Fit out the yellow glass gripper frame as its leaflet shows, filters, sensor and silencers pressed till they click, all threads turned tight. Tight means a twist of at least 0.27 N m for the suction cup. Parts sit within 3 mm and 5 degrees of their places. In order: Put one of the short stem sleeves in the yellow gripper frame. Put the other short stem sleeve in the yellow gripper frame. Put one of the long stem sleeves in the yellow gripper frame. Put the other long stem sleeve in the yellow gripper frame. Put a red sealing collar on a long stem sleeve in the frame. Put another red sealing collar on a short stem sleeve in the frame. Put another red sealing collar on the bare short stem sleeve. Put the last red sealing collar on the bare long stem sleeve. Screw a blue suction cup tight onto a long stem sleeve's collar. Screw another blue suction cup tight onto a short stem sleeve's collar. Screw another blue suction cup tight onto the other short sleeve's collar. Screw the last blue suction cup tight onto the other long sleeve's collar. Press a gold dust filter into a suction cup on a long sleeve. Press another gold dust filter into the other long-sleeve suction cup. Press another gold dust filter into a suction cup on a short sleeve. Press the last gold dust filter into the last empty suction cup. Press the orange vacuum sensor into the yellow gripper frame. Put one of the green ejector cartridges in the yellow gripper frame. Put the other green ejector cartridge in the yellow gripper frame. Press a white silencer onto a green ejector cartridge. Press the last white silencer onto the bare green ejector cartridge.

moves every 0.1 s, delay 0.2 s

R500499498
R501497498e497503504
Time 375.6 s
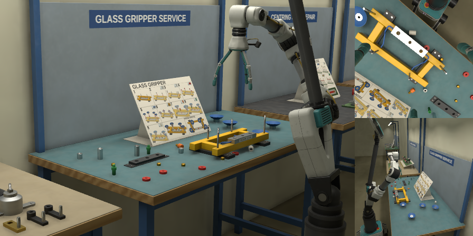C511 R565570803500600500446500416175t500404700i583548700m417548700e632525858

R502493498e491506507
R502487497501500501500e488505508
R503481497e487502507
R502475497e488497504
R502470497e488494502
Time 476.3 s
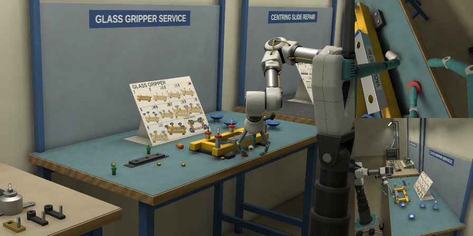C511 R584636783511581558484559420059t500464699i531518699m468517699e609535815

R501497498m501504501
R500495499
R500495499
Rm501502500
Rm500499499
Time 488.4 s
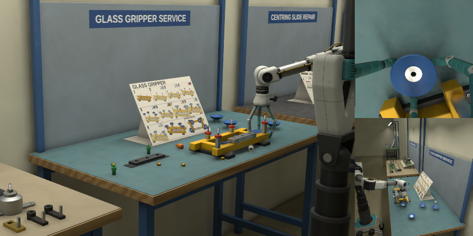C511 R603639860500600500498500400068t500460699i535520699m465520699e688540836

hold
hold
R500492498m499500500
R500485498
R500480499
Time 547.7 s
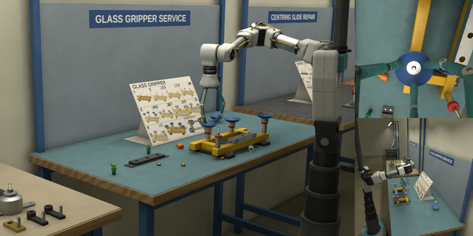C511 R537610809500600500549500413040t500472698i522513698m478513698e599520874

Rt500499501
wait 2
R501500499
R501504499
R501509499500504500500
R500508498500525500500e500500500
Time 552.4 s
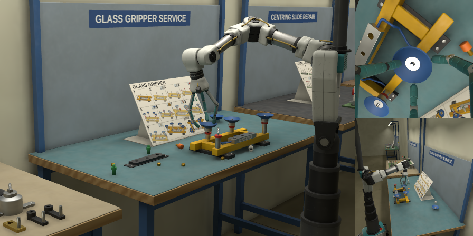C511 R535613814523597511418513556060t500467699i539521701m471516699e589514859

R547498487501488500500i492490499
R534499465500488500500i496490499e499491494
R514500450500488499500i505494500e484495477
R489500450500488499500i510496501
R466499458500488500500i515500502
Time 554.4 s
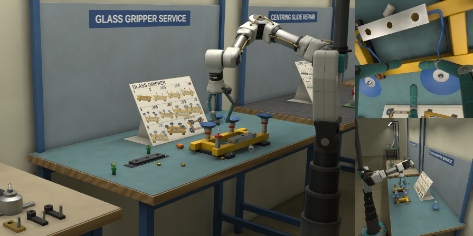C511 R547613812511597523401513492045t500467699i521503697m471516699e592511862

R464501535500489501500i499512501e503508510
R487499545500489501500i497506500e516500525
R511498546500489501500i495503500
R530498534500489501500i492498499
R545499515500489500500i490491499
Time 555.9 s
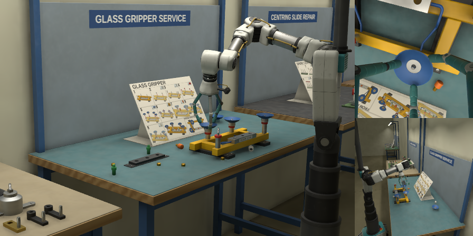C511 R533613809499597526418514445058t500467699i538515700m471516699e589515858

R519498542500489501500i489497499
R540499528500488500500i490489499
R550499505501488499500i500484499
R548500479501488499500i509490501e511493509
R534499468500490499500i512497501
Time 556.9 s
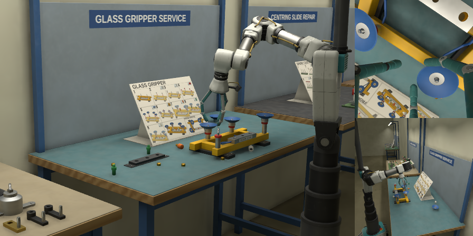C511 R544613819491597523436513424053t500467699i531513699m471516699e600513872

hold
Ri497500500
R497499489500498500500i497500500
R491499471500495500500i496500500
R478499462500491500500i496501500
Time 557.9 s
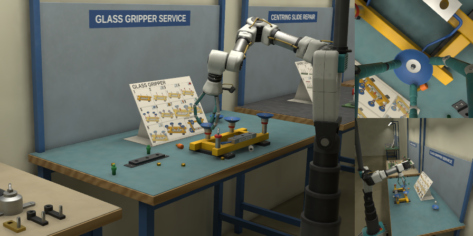C511 R533614807489597522446513417056t500467699i534518700m473515699e591514862

R505498547500489501500i493493498
R528498540500489500500i494487498
R544499522500488500500i501485500
R551499497501488499500i511483501
R546497476501488499500i522481502e508494506
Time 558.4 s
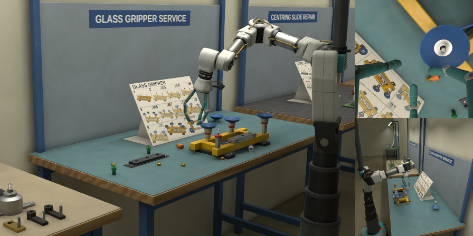C511 R525613822485597520460512409053t500467699i514530697m471516699e598516871

R535494459500487498500i535484504e494493491
R524490453499487498500i551487507e488493485
R517487456498488499500i565495508
R508494495501500501500i575507508
R511494499501502501500i582517507 B500500500
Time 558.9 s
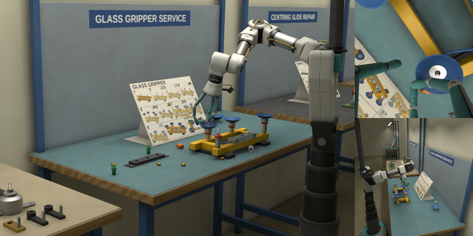C511 R533617819483596520471515405045t500467699i481507689m471516699e599515873

Ri581519507
Ri578511506
Ri576514506
Ri577513506
R517499490i579513506
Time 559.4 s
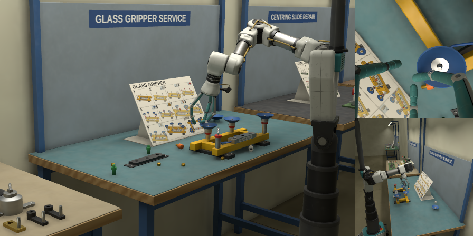C511 R530616820481596522469515406037t500467699i495507691m471516699e598516872

Ri581513506
R516500491i581512505
Ri581511505
R515501491i581509504
hold
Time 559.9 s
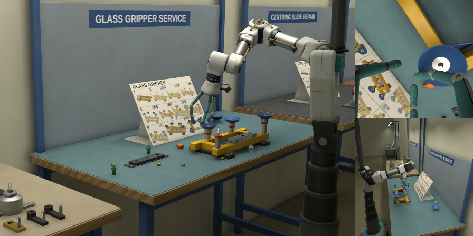C511 R530615820481596522469515406037t500467699i497508693m471516699e599516872

R515502491i580508503
R515502492i580507503
R514502492
R515503492
Ri578506502
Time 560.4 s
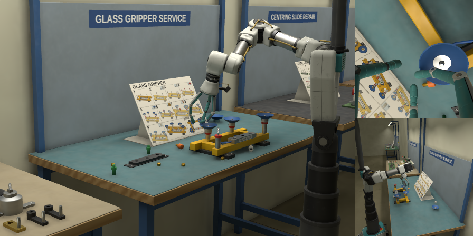C511 R529615820480596522470515406036t500467699i501508694m471516699e599516872

hold
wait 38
R517498492
R517492492
R518486490499497496500
R520482487498496495500i576505500
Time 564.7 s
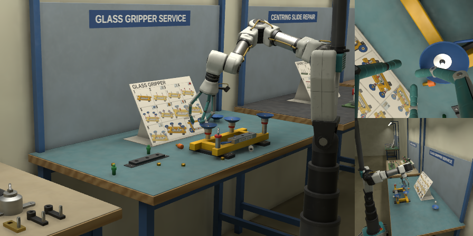C511 R529615820480596521470515406036t500467699i503508695m471516699e599516872

R524482481494492492500
R529483474491488488500
R534484468489485486500
R507494496502502502500
R503491501i582509499
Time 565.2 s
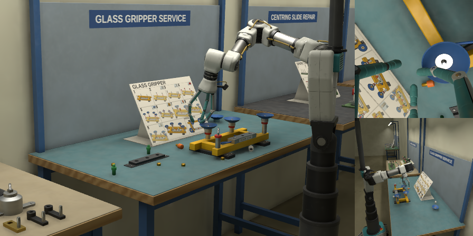C511 R529614820484597518475513404037t500467699i503508698m471516699e600516873

hold
R511496496500500499500
hold
R515497493
hold
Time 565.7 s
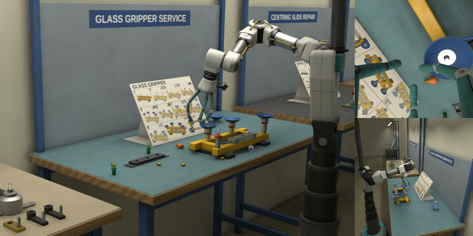C511 R526613821480596521472515405043t500467699i514509699m471516699e599516873

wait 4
Ri565503497
hold
R514497494
R512496496
R511496497
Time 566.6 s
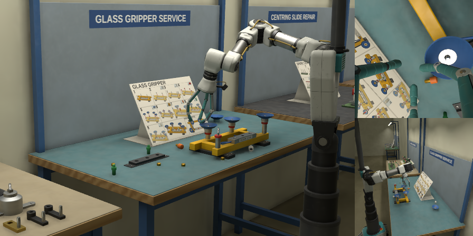C511 R526613821480596521472514405043t500467699i515510699m471516699e599516873

R510495498
R509495499
R508495500
R507495501
R507495501
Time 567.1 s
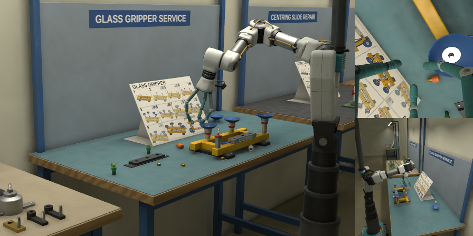C511 R525612823480596521472514405049t500467699i523514700m471516699e600516873

R506495502
R506495502
R507496502i549494495
Ri546493495
Ri544491495
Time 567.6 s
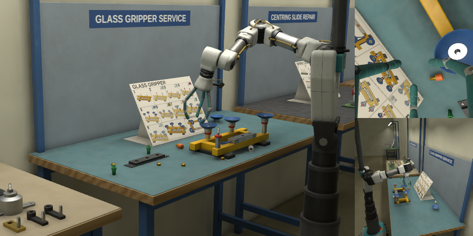C511 R523612825480596520471514405057t500467699i533520701m471516699e600516874

R510497498i542490495
Ri540489495
Ri539488495
R511497497500498497500i537487495
R512498496503498499500i536487495
R513498495506497502500i535486496
R513499494508497504500i534486496
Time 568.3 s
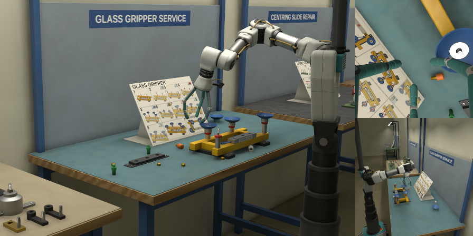C511 R523612825480596521471514405058t500467699i534521700m471516699e600517874

R513501494509498505500i534485497
R512501494510498506500i528490496e492496489
R505502494510499507500i505500500e491496488
R503501494511499508500i495502501e490496486
R503498493510499509500i484504503
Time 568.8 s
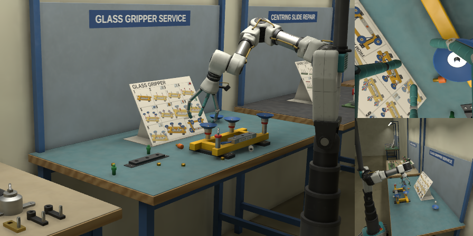C511 R526611825471590532471524407075t500467699i566501696m471516699e598515871

R503497493510500509500i479506503
R502497493510500509500i477508503
R501498494510500509500i477511503
R502498493510500509500i481513502
R502499495507501507500i488512501
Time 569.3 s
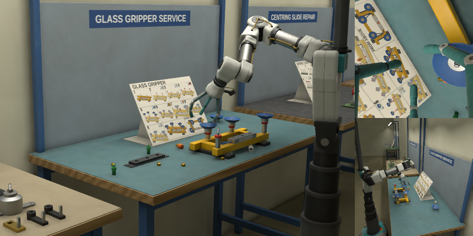C511 R527610824461580545469534411060t500467699i544499698m471516699e594513865

Ri493511501
Ri497510501
R501500499i498512501
Ri500512501
Ri502511501
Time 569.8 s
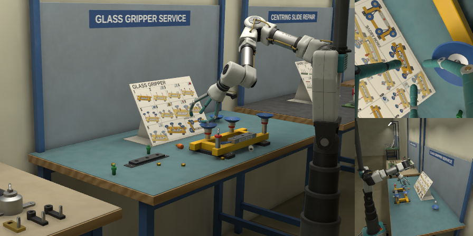C511 R527609823456574551466539414049t500467699i525512699m471516699e590514861

R500500500498500498500i505509501
R499499501493500494500i507509501
R499498503488500490500i508509501
R499498504485501488500i510508502
R499499504485500487500i510506502
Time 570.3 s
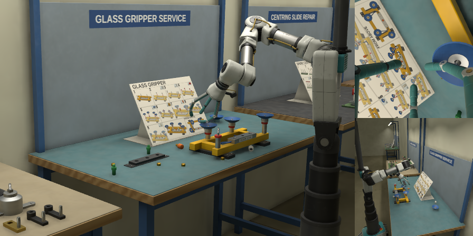C511 R527609823459578548467536413050t500467699i522518699m471516699e592513862

R498500502485500487500i511505501
R498501502485500487500i512504501e513504517
R498502502484500487500i513503501
R499502502484500487500i514503501
R499503501484500486500i515502501
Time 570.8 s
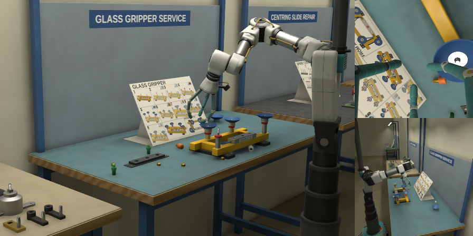C511 R526611825475592529472522407052t500467699i523521699m471516699e598515871

R499503501484500486500i516501501
R499504501484500486500i517501501
R500504501484499487500i518501501
R501505501484499487500i519501501
R501505501484500487500
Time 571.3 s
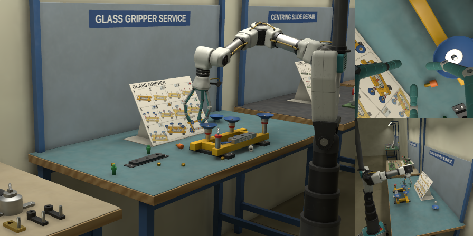C511 R525614825494600507473505404051t500467699i524518699m471516699e600519875

R502505500484500486500i519502501e494519499
R500505500484500486500i515506501e491521496
R500505499484500486500i514507501e490521494
R501505498484500487500i514508501
R502505498484500487500i513509501
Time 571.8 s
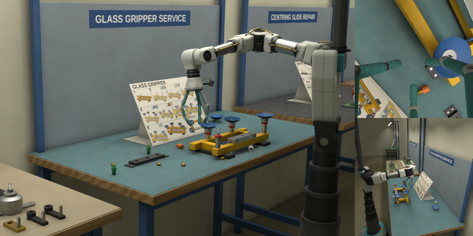C511 R526618825513598483472487405053t500467699i531513699m471516699e599527876

R502504497487500489500i513510501
Ri513511501
R502498496496499497500i513511501
Ri513512501
Ri513513501
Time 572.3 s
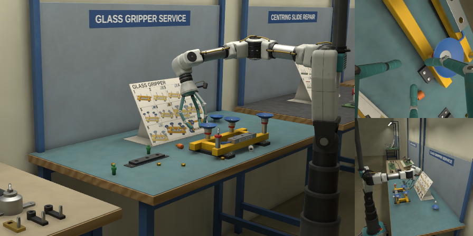C511 R526620825527590466469475408053t500467699i530513699m471516699e595536873

hold
Ri513514502
R502496498
R501496501i513515502
R501497503
R500496504i513513501
hold
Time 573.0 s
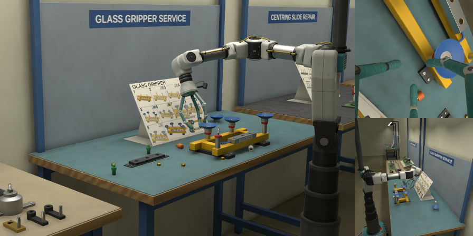C511 R527620826527590466470474408054t500467699i530516700m471516699e595536873

Ri511509500
Ri509507500
Ri508506500
R501496498i508505500
Ri505503500
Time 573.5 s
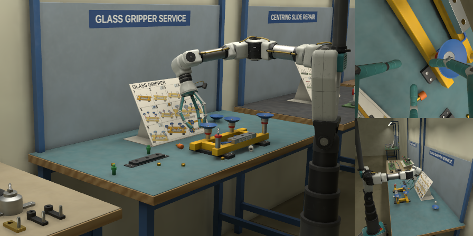C511 R526620827527590466470474408057t500467699i532521700m471516699e595537873

R502498497i503502500
R502495497i502501500
R502493497i501500500
R501491498i500500501
R500491498i499499500
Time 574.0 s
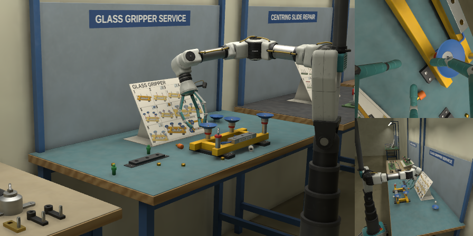C511 R526619827527590465470474408058t500467699i534521700m471516699e595536873

R500491499i497498500
R500493499i495496499
hold
hold
Ri498499500
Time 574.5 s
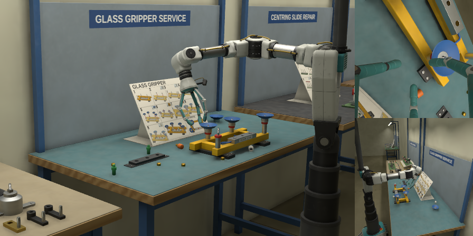C511 R526616827527590465470474408056t500467699i532519700m471516699e595535873

Ri499499500
hold
R501497498
R501490498e500493499
R502482498
R504475494503499502500
R508475488505497505500
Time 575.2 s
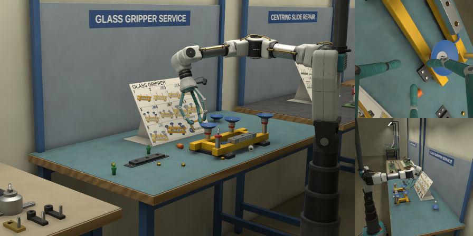C511 R526615827527590465470474408054t500467699i529517699m471516699e595534873

R512481480509495509500
R516491473512493511500
R519498470514492513500e509479504
R519501468514491514500e507478501
R520502468514491514500e504480498
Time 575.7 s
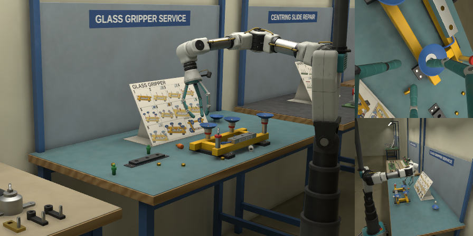C511 R529607822521595475476480405054t500467699i529517699m471516699e598526875

R520503469513493513500e501482495
R516505475511500510500
R511507483507508507500
R505507491504513504500
R502506496501513501500
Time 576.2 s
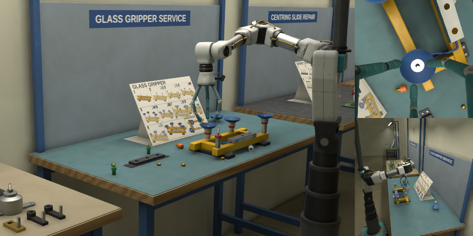C511 R536609811503600497489498401054t500467699i529517699m471516699e599517873

R501503499500509500500
R501501499500505500500
hold
hold
hold
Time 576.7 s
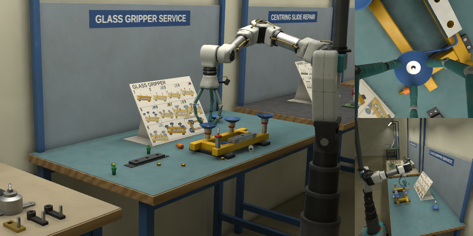C511 R537612809500600500474500404054t500467699i529517699m471516699e599517873

R501504499
R501509499500503500500
R501509498500518500500e498503499
R500506498500536500500e499498498
R501504498500549500500e500495498
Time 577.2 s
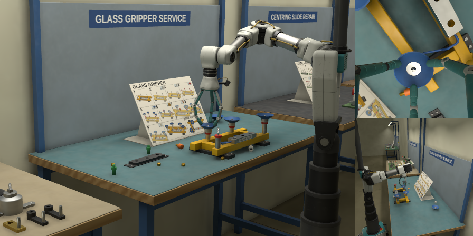C511 R537613809500600500471500404052t500468699i529516699m471516699e599517873

R501503499500554500500t500497501i502503501m498501501e500493497
R501503499500556500500
R501504499500556500500t500495501i503505501m496501501
R502504499500556500500i504505501m495501501
R502504499500556500500t500494501i504507501e500494497
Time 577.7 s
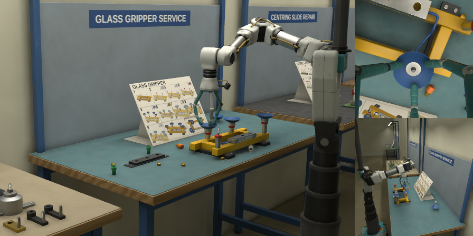C511 R536614809500600500415500447047t500470699i527513699m474516699e598515871

R501505499500557499500t500493502i505508502m493501502e499494496
R501505499500557499500t500492502i506507502m492501502e499492495
R502506498500557499500t500491502i506508502m491501502e499494496
R502506498500554500500t500490502i507509502m490501502e499494496
R502506498500538500500t500489502m489502502
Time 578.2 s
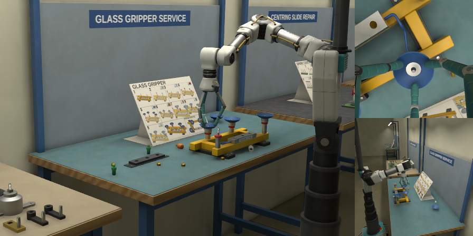C511 R536614809500600500404500527046t500471699i526514699m475516699e598511870

R502506498500521500500t500488502i508510502
Rt500487502m488502502
Rt500486502i509511503m487502502
Rm486502502
R501507498500501499500t500485502i510512503
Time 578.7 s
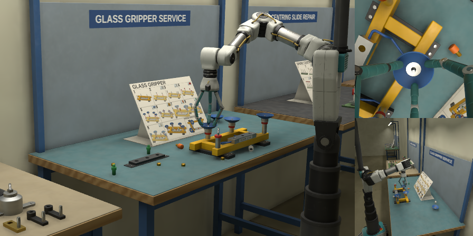C511 R536614809499600500423500564046t500471699i527514699m475516699e598509869

Rt500484502i511513502m485503502
R502507498t500484502m485503502
R502501498t500483502i512514502m484504502
R502492498i512515502
R503480504t500482502i513515502m484504502
R505470514500500499500i513510502
R505470529500497500500t500505500i499496500m502501500
R508482545500495500500t500512499i492490499m511498499e530496527
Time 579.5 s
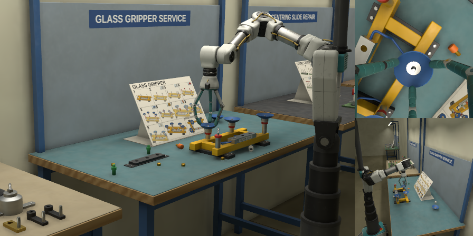C511 R537612809500600500423500564074t500456701i535526701m462518701e599508869

R509495556500493500500t500494498i507499498m495507498e532504531
R510504561500491500500t500488499e534509533
R510508562501490500500m490507499
R510509562501489500500
R510510562501489500500
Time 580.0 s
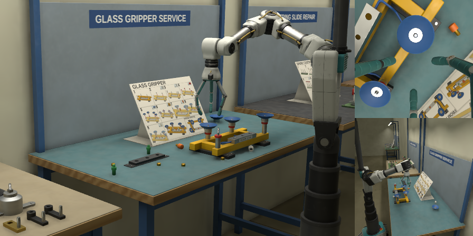C511 R540605829500600499418500558084t500451700i542524700m458524700e612507880

R509509562500488500500e531515524
R510510561501487500500
R510509561501487500500
R510509561501487500500
R510509562501487500500e525515515
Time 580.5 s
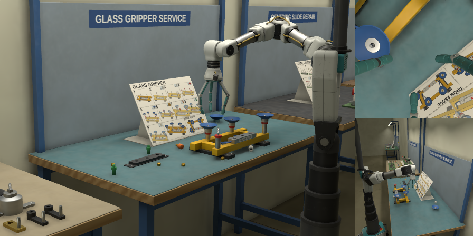C511 R544610856500600499410500543091t500448700i545526699m455526699e626513891

R510509562501486500500e523514513
R510509562501486500500e520513511
R510509561501486500500e517512509
R510509562501487500500
R510509562501487500500
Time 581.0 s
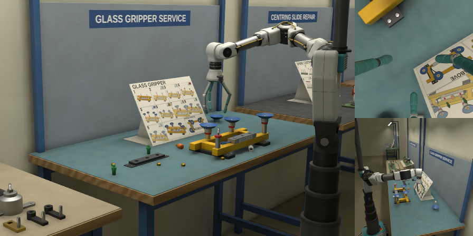C511 R549614884500600500403500523091t500448700i545526699m455526699e637519898

R510509562500487500500
R510509561500488500500e505513504
R510509561501488500500e500510502
R510509561501489500500
R510508562501490500500
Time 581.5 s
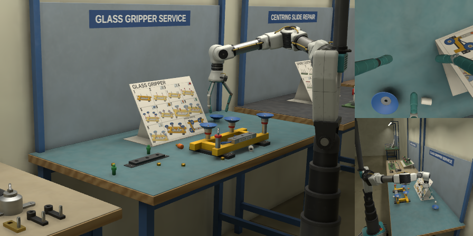C511 R553619911500600499400500504091t500448700i545526699m455526699e642525901

R510508560501491500500
R509508556501492500500
R508511545501494500500
R506515530501496500500e484513497
R503514515
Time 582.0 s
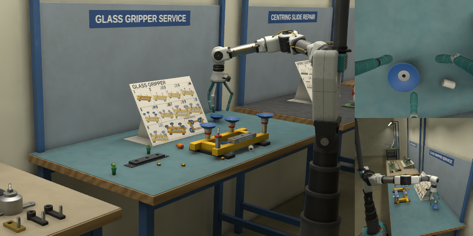C511 R557623938500600499401500489091t500448700i545526699m455526699e640530901

R502508505
hold
R501499499
hold
hold
